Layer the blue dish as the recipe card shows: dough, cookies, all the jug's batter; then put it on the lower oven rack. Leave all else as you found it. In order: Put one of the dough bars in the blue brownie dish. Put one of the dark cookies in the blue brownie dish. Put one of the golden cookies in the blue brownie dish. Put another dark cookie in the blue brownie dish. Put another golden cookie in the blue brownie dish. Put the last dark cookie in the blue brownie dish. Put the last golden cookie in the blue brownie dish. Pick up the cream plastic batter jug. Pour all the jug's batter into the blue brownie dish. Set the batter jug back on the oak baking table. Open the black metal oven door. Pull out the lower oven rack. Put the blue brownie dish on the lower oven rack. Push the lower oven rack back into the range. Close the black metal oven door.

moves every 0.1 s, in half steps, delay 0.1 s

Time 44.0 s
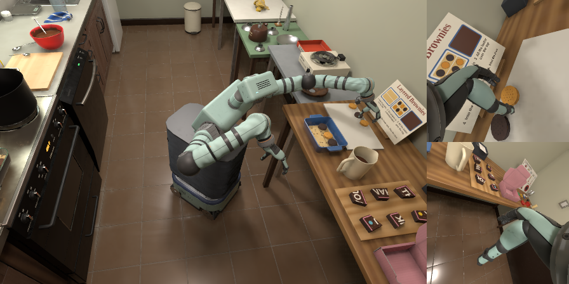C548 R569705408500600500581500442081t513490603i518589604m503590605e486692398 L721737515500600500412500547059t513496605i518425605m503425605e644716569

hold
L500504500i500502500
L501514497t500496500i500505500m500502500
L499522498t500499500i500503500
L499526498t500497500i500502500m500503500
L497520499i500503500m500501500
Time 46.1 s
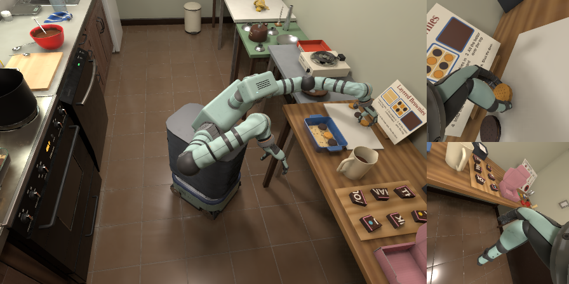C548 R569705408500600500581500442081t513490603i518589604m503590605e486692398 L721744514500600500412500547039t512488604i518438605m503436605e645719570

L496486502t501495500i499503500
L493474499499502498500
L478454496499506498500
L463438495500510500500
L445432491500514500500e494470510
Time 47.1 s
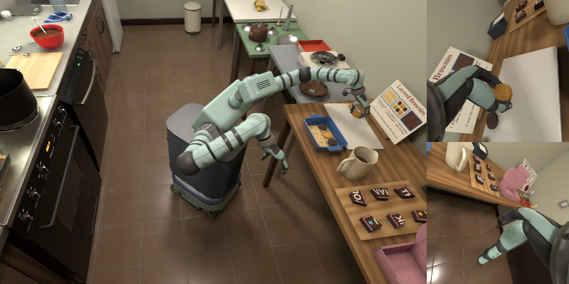C548 R569705408500600500581500442081t513490603i518589604m503590605e486692398 L694724509501600500424501565038t513488604i518438605m503437605e640711582

L393498482499520503500
L395498481501520502500
L395496481501520502500
L395498481500520504500
L396498483499520503500
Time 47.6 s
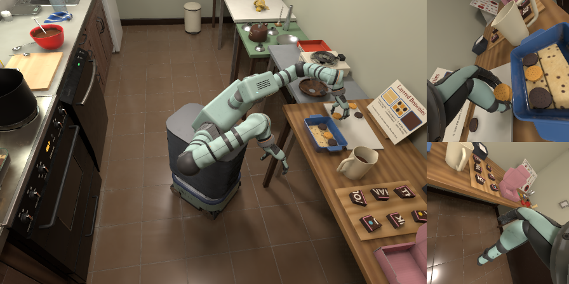C548 R569705408500600500581500442081t513490603i518589604m503590605e486692398 L666724504501600500438501578038t513488604i518438605m503437605e636709590

L402500482499520503500
L420504486499516503500
L440506489501510502500
L462504493
L483502498499502503500
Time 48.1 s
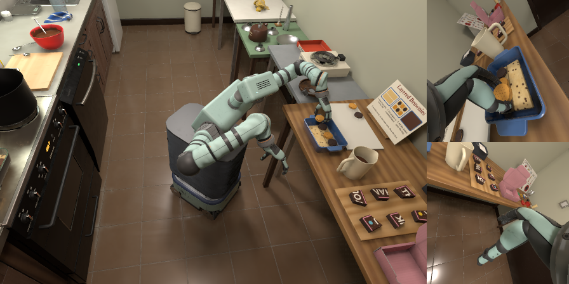C548 R569705408500600500581500442081t513490603i518589604m503590605e486692398 L647726501501600500447500585038t513488604i518438605m503437605e635707590

L494500501t499494499i500505499
L496498502t499495499i500504499m501502499
hold
Lt500494500i500503500
L498498501
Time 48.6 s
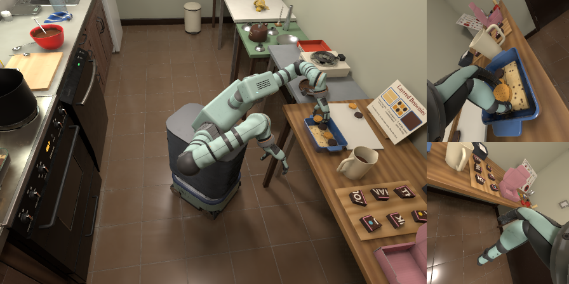C548 R569705408500600500581500442081t513490603i518589604m503590605e486692398 L646726501500600500448500585039t512489604i518438605m504437605e635708591

L498508501
L498520501
L496536502
L496550500
L498548501
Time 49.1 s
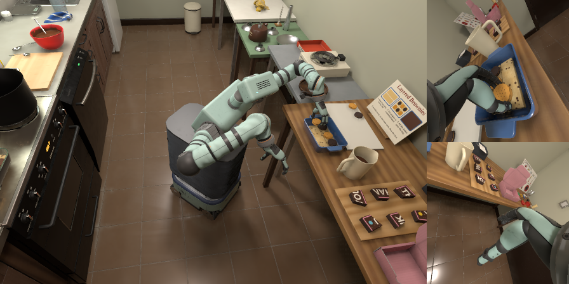C548 R569705408500600500581500442081t513490603i518589604m503590605e486692398 L645735500500600500448500585039t512489605i518438606m504437605e635710593

L498540501
L498526501
L498512501t501495500m500501500
Lt500498500i500501500
L498498501t500501500i500499500m500499500
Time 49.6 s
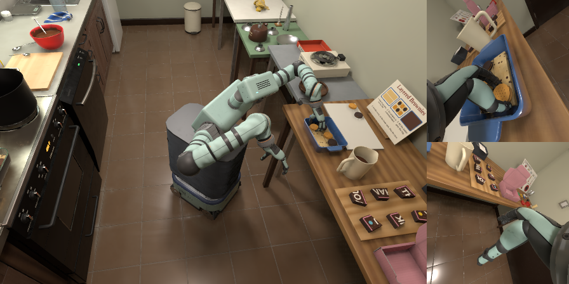C548 R569705408500600500581500442081t513490603i518589604m503590605e486692398 L646742500500600500448500585039t512489605i518437606m504436605e634711594

Lt500501500i500498500m500499500
Lt500502500i500498500m500498500
Lt500503500i500497500m500497500
Lt500504500i500496500m500496500
Lt500502500i500494500m500496500
Lt501500500
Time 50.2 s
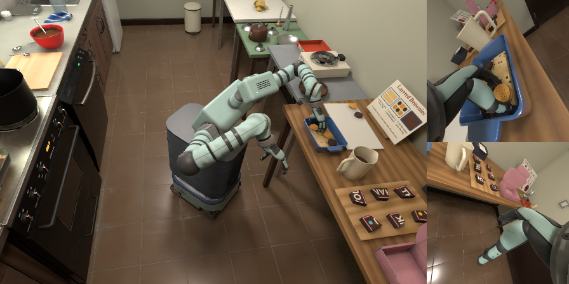C548 R569705408500600500581500442081t513490603i518589604m503590605e486692398 L646742500500600500448500585047t512493605i518433606m504432605e634711594

hold
hold
Lt500499500
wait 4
L499498503
hold
hold
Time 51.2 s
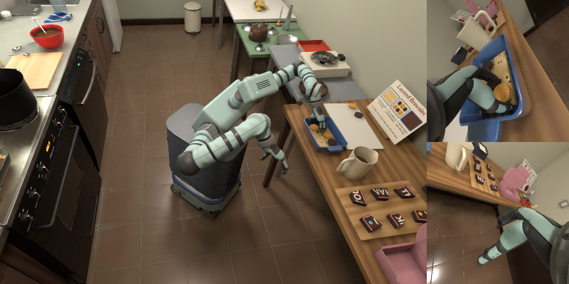C548 R569705408500600500581500442081t513490603i518589604m503590605e486692398 L646742501500600500448500585049t513492605i518429606m504430605e634711594

L498486501
L498470501
L504448503
L510432506500498500500t500503500i500497500m500496500e501480486
L528434515500494500500t500505500i500496500m500494500
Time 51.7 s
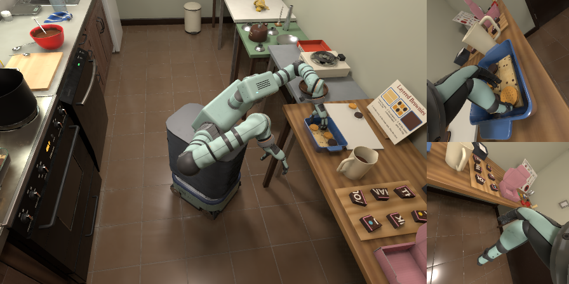C548 R569705408500600500581500442081t513490603i518589604m503590605e486692398 L647732501500600500447500585050t513492605i518429606m504430605e634709593

L552446525499492498500
L572466534499490498500
L586484538500488500500
L594494541502486499500
L595498542501486497500
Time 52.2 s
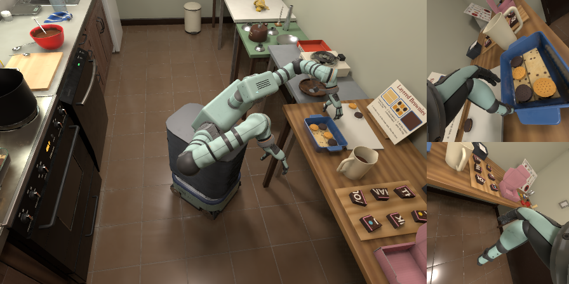C548 R569705408500600500581500442081t513490603i518589604m503590605e486692398 L668724510499600500439500579059t513497605i518426606m504425605e633708594

L595498542499486498500
L595498542499486498500
L595498542501486497500
L595498542501486497500
L595498542501486497500
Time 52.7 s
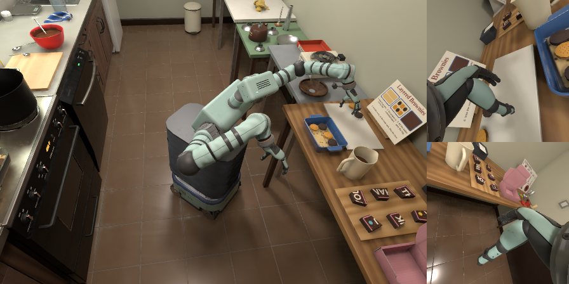C548 R569705408500600500581500442081t513490603i518589604m503590605e486692398 L695724522499600499429500571059t513497605i518426606m504425605e636711590

L592500542501486497500
L586512538501488497500
L577524534501488497500
L556538525501490497500
L533546514501494497500
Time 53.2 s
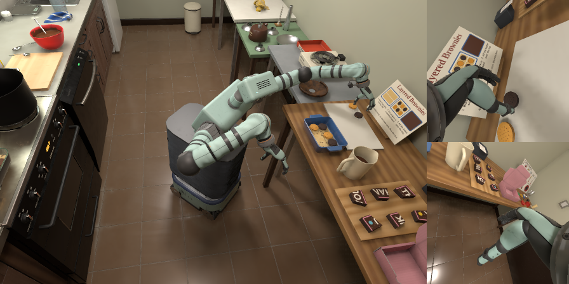C548 R569705408500600500581500442081t513490603i518589604m503590605e486692398 L717730531499600499422500563059t513497605i518426606m504425605e641714580

L513540507
L501526502502498499500
L496510500
L496500500
hold
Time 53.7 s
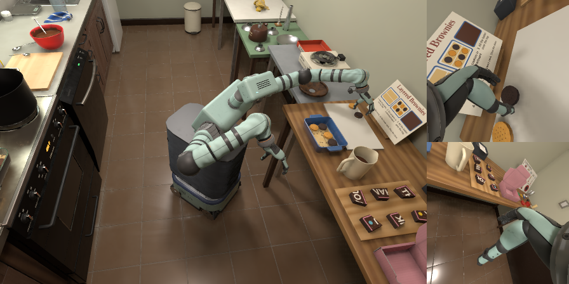C548 R569705408500600500581500442081t513490603i518589604m503590605e486692398 L719737532500600500421500562059t513497605i518426606m504425605e641717582

hold
hold
hold
L497496499
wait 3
L497504499t500499500i500499500m500501500
L501512497t500495500i500502500m500502500
L501520497t500496500i500503500m500504500
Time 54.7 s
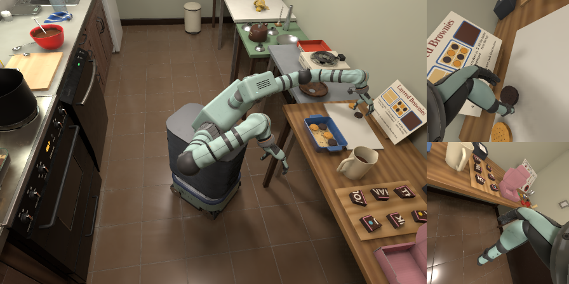C548 R569705408500600500581500442081t513490603i518589604m503590605e486692398 L719738532500600500421500562057t513495605i518426606m504425605e641717581

L501526497
L499522498i499500500m500501500
L497512499t500494500i500503500m500502500
L496502502t500500499i500499500m500501500
Lt500496500i500502500m500502500
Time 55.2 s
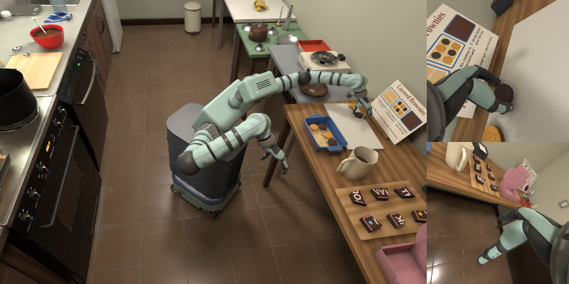C548 R569705408500600500581500442081t513490603i518589604m503590605e486692398 L720744531500600500421500562048t513490605i518429606m504429605e641719583

Lt500502500i500500499m499500500
Lt500498500i500501500m500503500
Lt500496500i500506500m500508500
Li500511500m500511500
Lt500496500m500505500
Lt500501500m500499500
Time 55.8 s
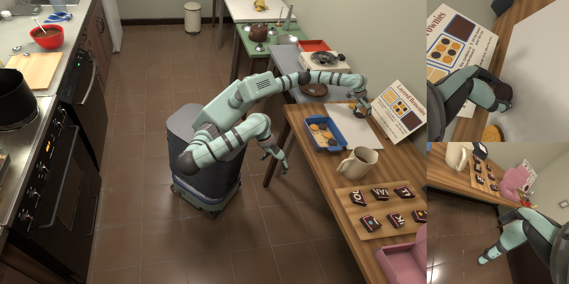C548 R569705408500600500581500442081t513490603i518589604m503590605e486692398 L720744531500600500421500562039t513489605i518437606m503437606e641719583

Lt500496499i500501499m500501499
Lt500491499i500502499m500502499
Lt500493500i500501500
Lt500495500
Li500503500
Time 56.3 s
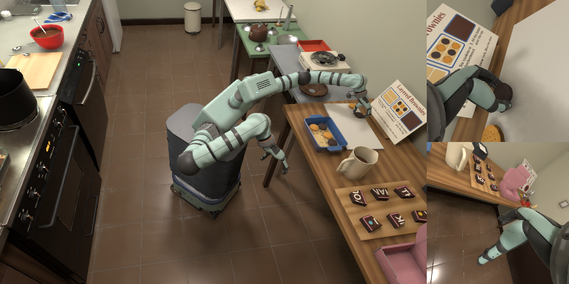C548 R569705408500600500581500442081t513490603i518589604m503590605e486692398 L720744531500600500421500562039t513488605i518436606m503436605e641719583

hold
hold
L497488499t501495500
L494476497e500488491
L482456491t501494499
L469440485500502500500t500494499
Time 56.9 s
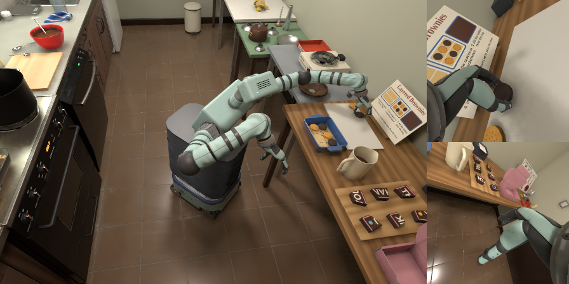C548 R569705408500600500581500442081t513490603i518589604m503590605e486692398 L719741531500600500421500562039t513488605i518436606m503436605e641717582

L455432474500504500500
L442434467
L432448461500502500500i499504499
L424464454500504500500t500493499m500503499
L417480451500504500500
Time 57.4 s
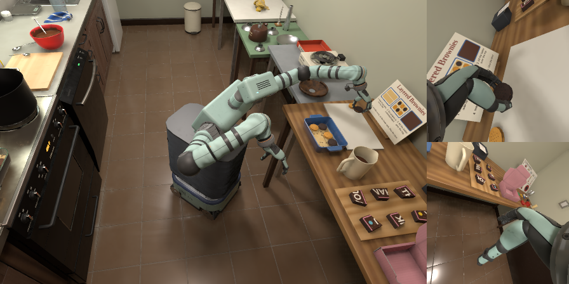C548 R569705408500600500581500442081t513490603i518589604m503590605e486692398 L705725522500600500423500563039t513488604i518436605m503436605e639711585

L413492447498504501500m500503500
L410496446499504503500
L410498446
L410498446498504501500
L411498448
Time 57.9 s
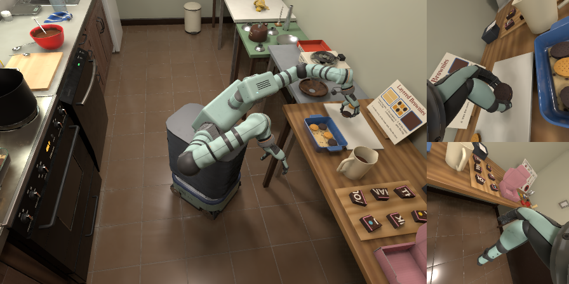C548 R569705408500600500581500442081t513490603i518589604m503590605e486692398 L681724507501600500425500566038t513487604i517436605m503436605e638709586

L411498448499504503500
L410498446501504502500
L414498448501504502500
L420500452e509486461
L435504462498502501500e507490467
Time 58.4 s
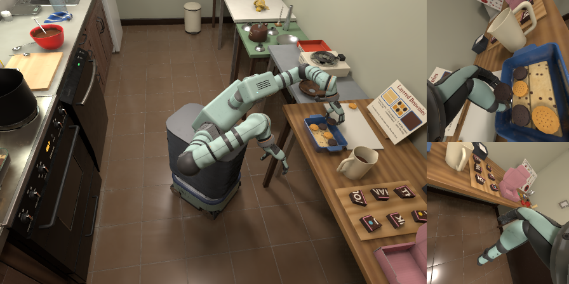C548 R569705408500600500581500442081t513490603i518589604m503590605e486692398 L657724492500600500427500568038t513487604i517436605m503436605e640706577

L452504473498502501500e506494472
L472504485
L487504493
hold
hold
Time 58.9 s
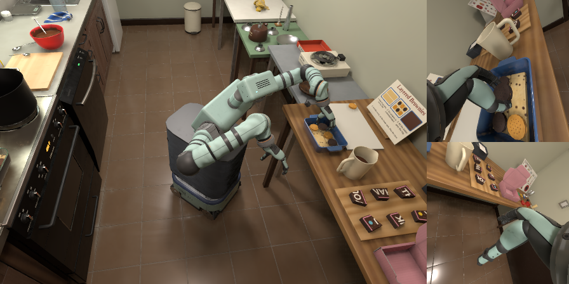C548 R569705408500600500581500442081t513490603i518589604m503590605e486691398 L648726486500600500427500569038t513487604i517436605m503436605e641705574

hold
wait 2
L500496504
hold
hold
L498498501
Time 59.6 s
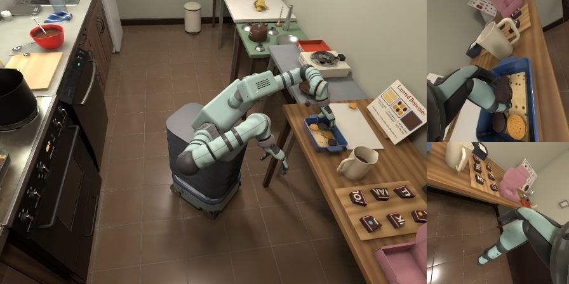C548 R569705408500600500581500442081t513490603i518589604m503590605e486691398 L648726487500600500427500569038t513487604i517436605m503436605e641705574

hold
L498498501t499493500i500504500
L500508500
L499520498
L499536498
L499550498
L500548500
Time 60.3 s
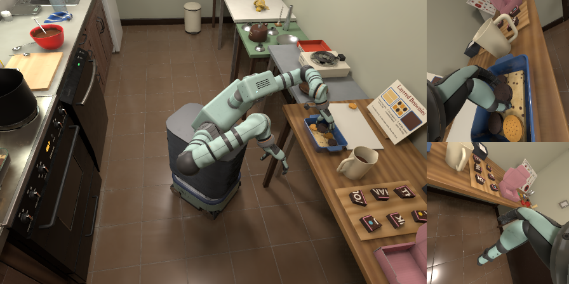C548 R569705408500600500581500442081t513490603i518589604m503590605e486691398 L648733486500600500427500569038t512487605i517436606m503436606e641708575

L500540500
L498526501
L496512502t500495499i500503499
L499502503t500498500i500501500m500501500
Lt500501500i500499500m500499500
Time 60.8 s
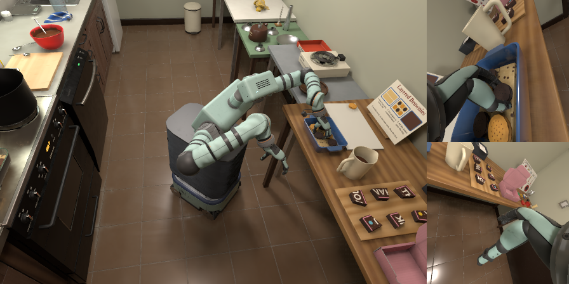C548 R569705408500600500581500442081t513490603i518589604m503590605e486691398 L648742486500600500427500569039t512488605i517436605m503436606e642711576

Lt500501500i500498500m500498500
Lt500502500i500498500m500498500
Lt500502500i500497500m500497500
Lt500504500i500495500m500495500
Lt500502500
hold
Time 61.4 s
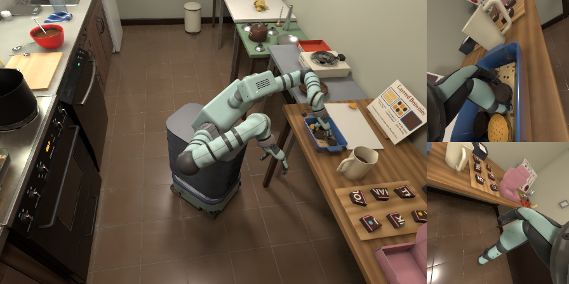C548 R569705408500600500581500442081t513490603i518589604m503590605e486691398 L649742486500600500427500569049t512492605i518431605m503431606e642711576

hold
hold
Lt501500500
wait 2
L498488501
L498474501
L499454503
L504438507t500503500i500497500m500497500
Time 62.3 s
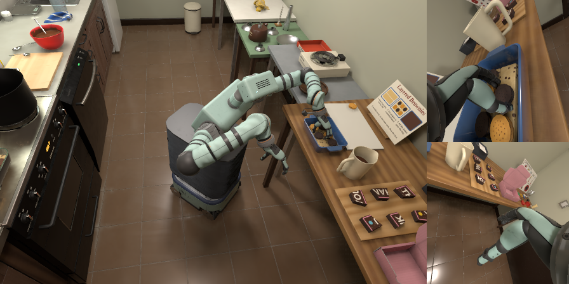C548 R569705408500600500581500442081t513490603i518589604m503590605e486691398 L649738486500600500427500569049t513492605i518430605m503430606e642709575

L517434520t500505500i500495500m500495500
L532442535500498500500
L550462551
L562478562502498499500
L570490567502496499500
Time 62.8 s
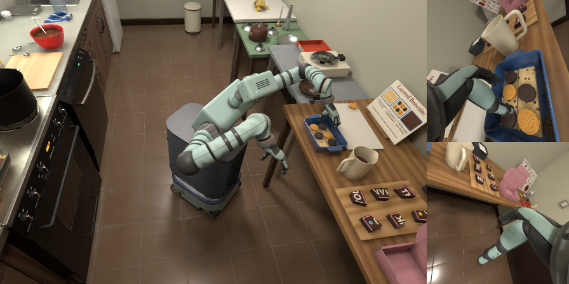C548 R569705408500600500581500442081t513490603i518589604m503590605e486691398 L658725495500600500427500568059t513496605i518425605m503425606e638706583

L571496569499496498500
L571498569
L571496571502498499500
L569496570502496499500
L569498570
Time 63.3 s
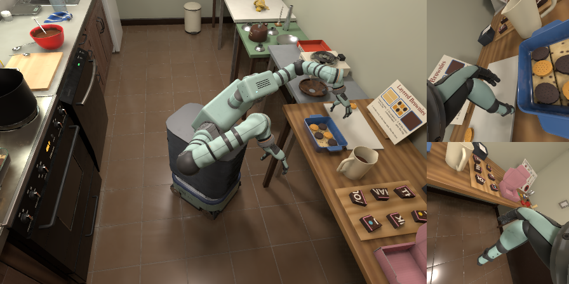C548 R569705408500600500581500442081t513490603i518589604m503590605e486691398 L678724514499600500425500566059t513497605i518425605m503425606e634708594

L571498569500496500500
L571498569
L570498567501498497500
L570496567501496497500
L568498568
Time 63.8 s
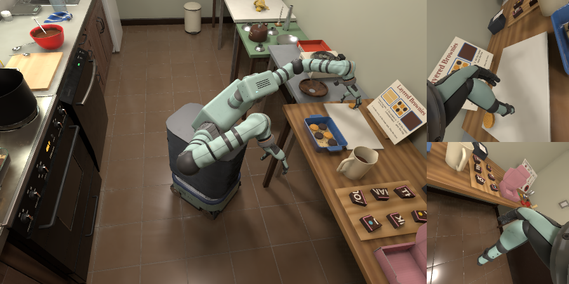C548 R569705408500600500581500442081t513490603i518589604m503590605e486691398 L699724533500600500423500564059t513497605i518425605m503425606e633710596

L567504566502496499500
L561514560
L551526550
L534536534501498497500e509512491
L519542519e502510499
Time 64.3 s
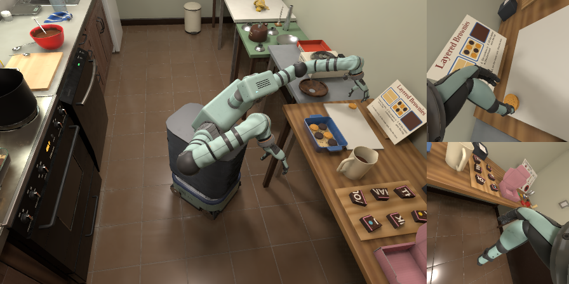C548 R569705408500600500581500442081t513490603i518589604m503590605e485691398 L716729550499600500422500562059t513497605i518425605m503425606e636713592

L506534508
L498524501
hold
L496498500
hold
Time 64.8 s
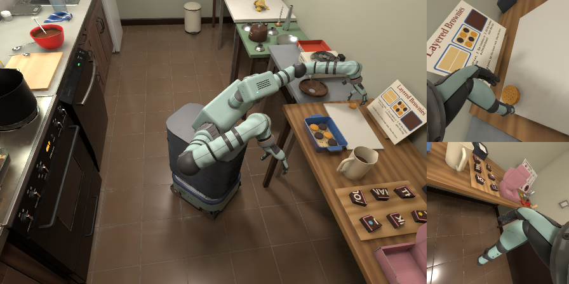C548 R569705408500600500581500442081t513490603i518589604m503590605e486692398 L718737552500600500421500562059t513497605i518425605m503425606e635714594

hold
hold
hold
L496496497
hold
hold
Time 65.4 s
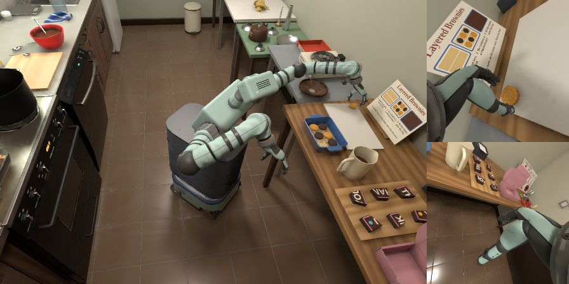C548 R569705408500600500581500442081t513490603i518589604m503590605e486692398 L717737551500600500421500562059t513497605i518425605m503425606e635714594

hold
L499504498
L500512496t500496500i500503500m500502500
L500520496t500499500i500502500
L498526496t500497500i500504500m500504500
L497522499t500498500i500502500m500502500
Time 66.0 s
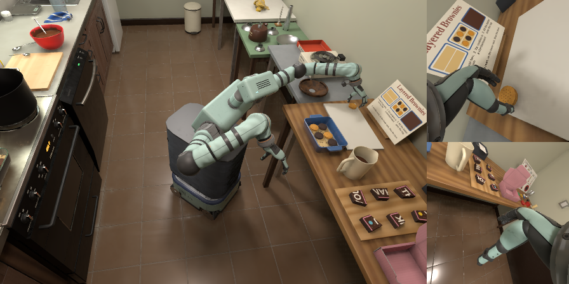C548 R569705408500600500581500442081t513490603i518589604m503590605e486692398 L718741550500600500422500562055t513495605i518427605m503426606e635715594

L498512501t500499500m500502500
Lt500499500i500501500
L497498499t500495500i500504500m500503500
Lt500497500i500503500m500503500
Lt500492500i500508500m500508500
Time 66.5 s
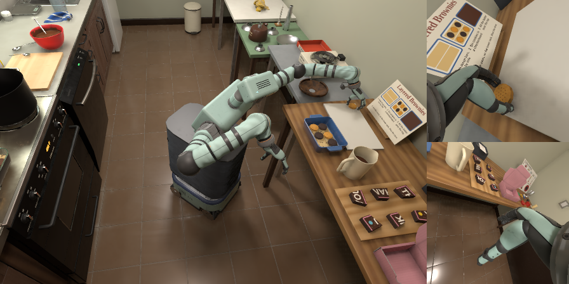C548 R569705408500600500581500442081t513490603i518589604m503590605e486692398 L718744550500600500421500562049t513491605i518431605m503430606e635716595

Lt500490500i500505500m500506500
Li500505500m500506500
Lt500500499i500501500m500501500
Lt500497499i500504499m500503499
Lt500494499i500506499
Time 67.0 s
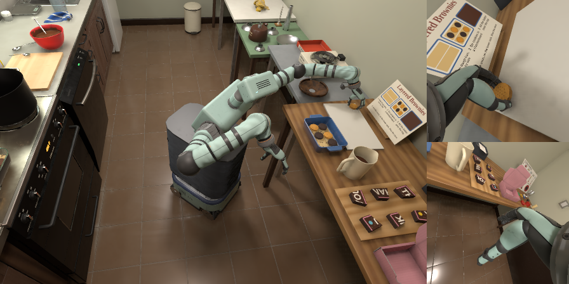C548 R569705408500600500581500442081t513490603i518589604m503590605e486692398 L718744550500600500421500562040t513487605i518435606m503435606e635716595

Li500505499
Lt500492499m500503499
hold
hold
L496488500
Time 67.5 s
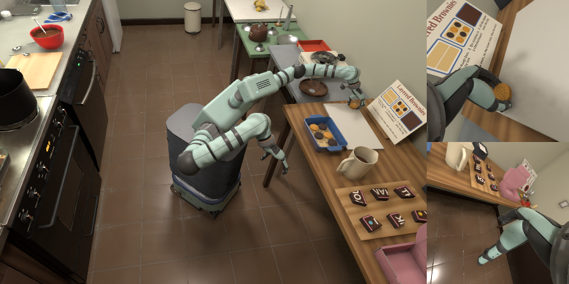C548 R569705408500600500581500442081t513490603i518589604m503590605e486692398 L718744550500600500421500562038t513487605i518436605m503436605e635716595

L494476497
L487458489
L479444477
L466434466
L455434454500498500500
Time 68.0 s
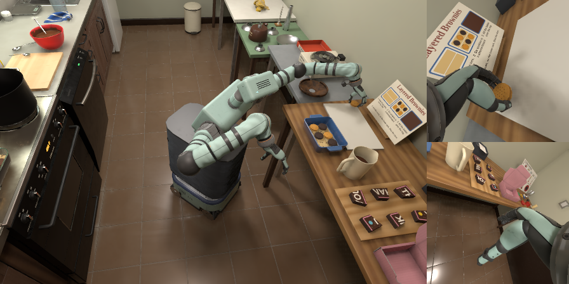C548 R569705408500600500581500442081t513490603i518589604m503590605e486692398 L715734547500600500421500562038t513487604i518436605m503436605e635713593

L449446443
L444462437
L438478431
L435490428
L434496426498498501500
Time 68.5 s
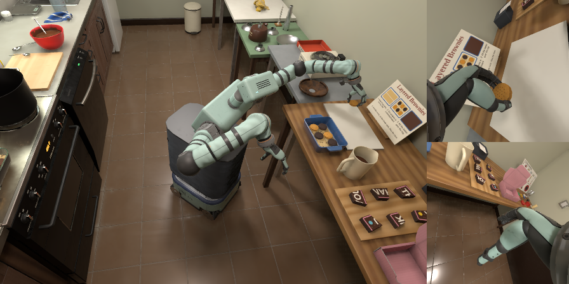C548 R569705408500600500581500442081t513490603i518589604m503590605e486692398 L700724529501600501421500561038t513487604i518436605m503436605e635710592

L433498425e508490480
L433498425e511492474
L431496426
L434496426
L434496426
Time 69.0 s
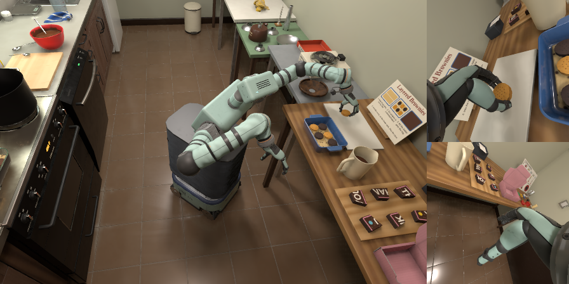C548 R569705408500600500581500442081t513490603i518589604m503590605e486692398 L682724508501600500420500560038t513487604i518436605m503436605e638708585

L434496426
L434496426498498501500
L434496426
L434498426
L436498430
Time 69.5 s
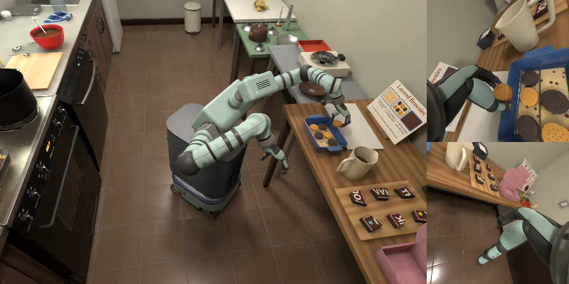C548 R569705408500600500581500442081t513490603i518589604m503590605e486692398 L664724487500600500419501559038t513487604i518436605m503436605e642705570

L441500436500500500500
L452504448
L467506463
L481502481
L490502494
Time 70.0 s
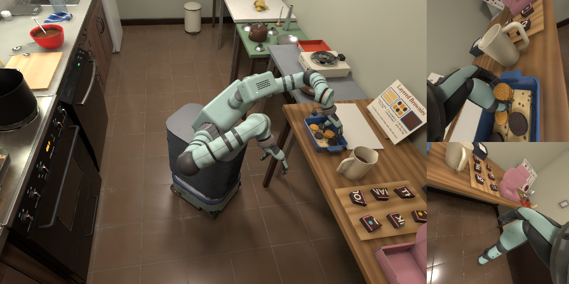C548 R569705408500600500581500442081t513490603i518589604m503590605e486692398 L651726472501600500419501559038t513487604i518436605m503436605e642703558

hold
hold
hold
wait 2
L500498504
hold
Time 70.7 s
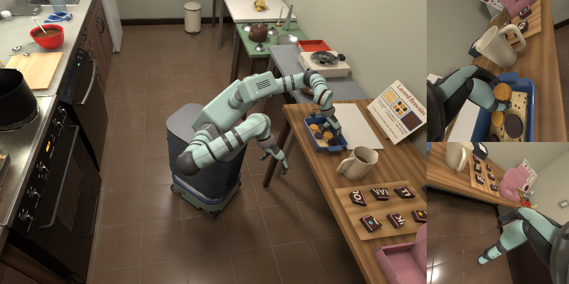C548 R569705408500600500581500442081t513490603i518589604m503590605e486692398 L651726472500600500419500559038t513487604i518436605m503436605e642703558

L499496503
hold
Lt501493499m501503500
L499498503
L499508503500504500500
L497520504500508500500
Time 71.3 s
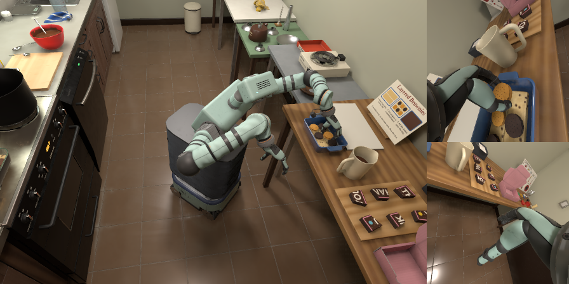C548 R569705408500600500581500442081t513490603i518589604m503590605e486692398 L651727472500600500420500560038t513487604i518436605m504436606e642704558

L497536504500510500500
L499550503500510500500
L500550504
L499540503
L496524502
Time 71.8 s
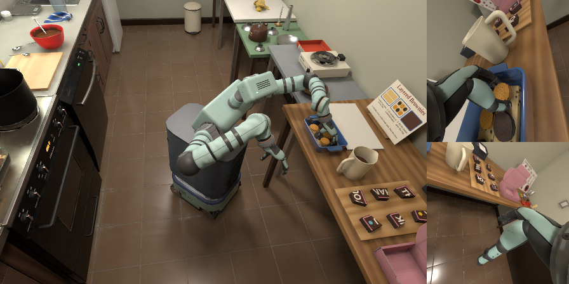C548 R569705408500600500581500442081t513490603i518589604m503590605e486692398 L651740472500600500424500565038t513487604i518436605m504436606e644711561

L496512502t501495500i500503500m500502500
L499504503t500498500i500501500m500501500
Lt500501500i500499500m500499500
Lt500501500i500499500
Lt500502500i500498500m500498500
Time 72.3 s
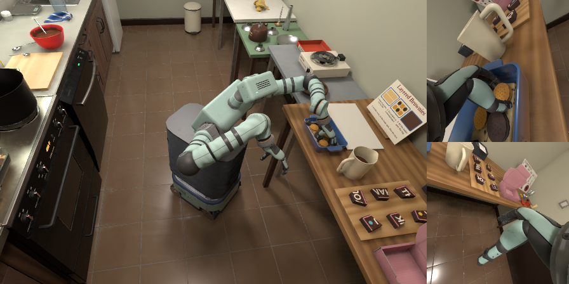C548 R569705408500600500581500442081t513490603i518589604m503590605e486692398 L651742472500600500424500565041t513488605i518435605m504435606e644712561

Lt500502500i500497500m500497500
Lt500504500i500496500m500495500
Lt500503500
hold
Lm500499500
hold
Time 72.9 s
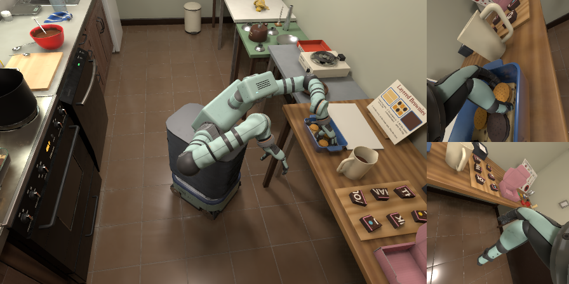C548 R569705408500600500581500442081t513490603i518589604m503590605e486692398 L651742472500600500424500565049t513492605i518431605m504430606e644712561

hold
R504502503508508498500t500505501i500495501m500494500 L498490501
R511506503517516493500t500511501i500489501m500489500 L498478501
R519514506527526490500t500511501i500488501m500488500 L498462501
R524520507537536489500t500512500i500489500m500488500 L499450503498500501500t499502500i500497500m500497500
R529524507544540490500t500511500i500489500m500488500 L507450501493494504500t499508500i500491500m500491500
